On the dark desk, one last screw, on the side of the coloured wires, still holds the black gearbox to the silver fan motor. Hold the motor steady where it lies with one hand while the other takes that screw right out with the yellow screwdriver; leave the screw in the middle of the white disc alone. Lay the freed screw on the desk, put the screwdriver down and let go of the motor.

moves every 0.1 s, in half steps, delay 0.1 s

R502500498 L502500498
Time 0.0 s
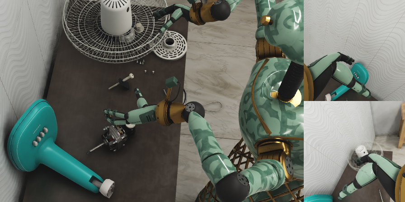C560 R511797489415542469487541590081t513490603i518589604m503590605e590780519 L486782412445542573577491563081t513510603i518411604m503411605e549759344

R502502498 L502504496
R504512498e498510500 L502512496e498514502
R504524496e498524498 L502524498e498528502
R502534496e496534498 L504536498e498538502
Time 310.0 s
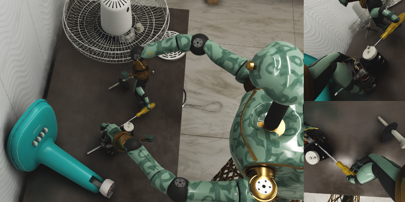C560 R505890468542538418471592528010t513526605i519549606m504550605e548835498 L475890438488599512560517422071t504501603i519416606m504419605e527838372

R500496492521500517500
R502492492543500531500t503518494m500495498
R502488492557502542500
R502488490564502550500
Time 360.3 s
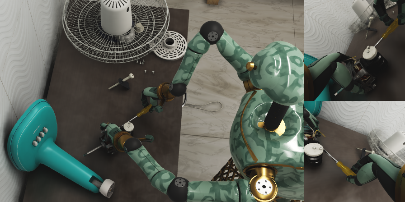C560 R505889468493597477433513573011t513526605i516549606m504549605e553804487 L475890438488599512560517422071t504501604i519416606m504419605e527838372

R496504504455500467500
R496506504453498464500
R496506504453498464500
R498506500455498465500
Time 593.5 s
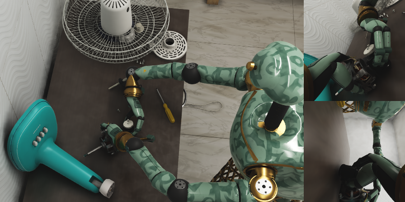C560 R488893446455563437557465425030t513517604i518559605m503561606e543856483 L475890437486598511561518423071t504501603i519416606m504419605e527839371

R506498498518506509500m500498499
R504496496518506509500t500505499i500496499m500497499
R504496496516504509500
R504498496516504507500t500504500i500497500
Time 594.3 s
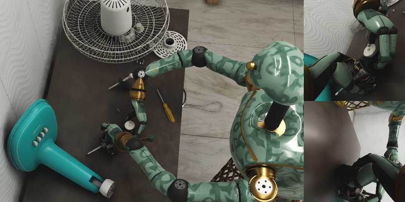C560 R489892446443571458553493416029t513517605i518558605m503560606e550853498 L475890437486598511561518423071t504501603i519416606m504419605e527839371

hold
R500498498504500502500
hold
R502500498
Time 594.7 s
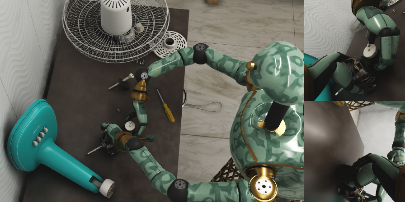C560 R489892446441572464552500415029t513517605i518558605m503560606e550850499 L475890437486598511561518423071t504501603i519416606m504419605e527839371

hold
hold
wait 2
R500502498498500498500
hold
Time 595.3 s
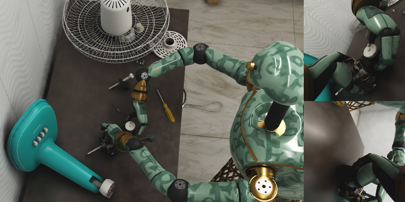C560 R489892446441572464552500415029t513517605i518558605m503560606e550850499 L475890437486598511561518423071t504501603i519416606m504419605e527839371

R500500496498502500500
R500500496
R500500498498502500500
R500500498496500500500
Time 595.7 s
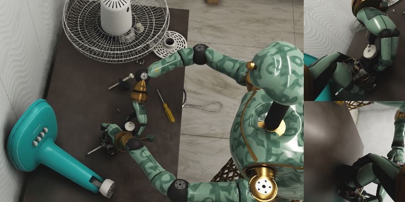C560 R489892446441572463552499414029t513517605i518558605m503560606e550851499 L475890437486598511561518423071t504501603i519416606m504419605e527839371

R500500498
R500500496498502500500
R500500496
hold
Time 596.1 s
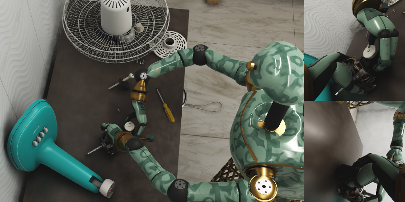C560 R488892446441571462551497414029t513517605i518558605m503560606e550852499 L475890437486598511561518423071t504501603i519416606m504419605e527839371

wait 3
R500500498t501505499
hold
R500500496
R500502496
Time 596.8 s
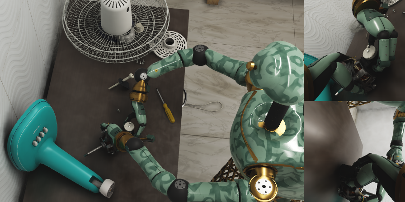C560 R488892445441571462551496414029t513518605i518559605m503560606e550852499 L475890437486598511561518423071t504501603i519416606m504419605e527839371

hold
R500500498
hold
hold
R500500498
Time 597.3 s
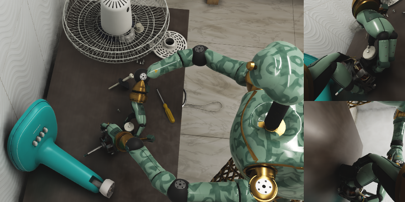C560 R488892445441571462551496414029t514518604i518559605m503560606e550852498 L475890437486598511561518423071t504501603i519416606m504419605e527839371

hold
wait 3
R498502498
hold
hold
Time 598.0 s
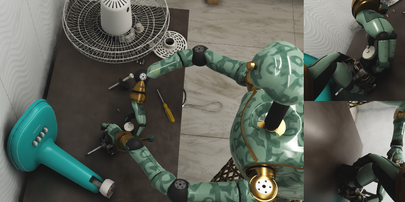C560 R487892445441571462551496414029t514518604i518558605m503560606e550852498 L475890437486598511561518423071t504501603i519416606m504419605e527839371

Rt499503499
Rt500501500i500499500m500499500
Rt500499500i500501500m500501500
Rt500498500i500502500m500502500
Rt500496500i500504500m500504500
Rt500495500i500505500m500504500
Rt500488500i500513500m500511500
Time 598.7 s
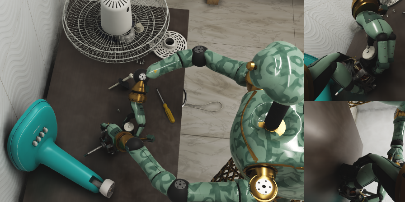C560 R487892445441571462551496414035t513515604i518562606m503564606e549852498 L475890437486598511561518423071t504501603i519416606m504419605e527839371

Ri500512499m500511499
hold
Ri500503500
Rm500501500
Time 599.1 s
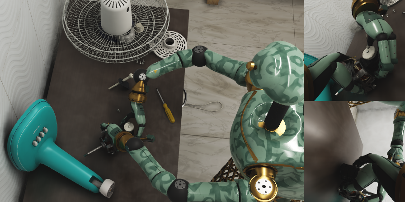C560 R487892445441571462551496414057t513505604i518574605m503575605e550852498 L475890437486598511561518423071t504501603i519416606m504419605e527839371

hold
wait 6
R508494502
R516484507
R522476511
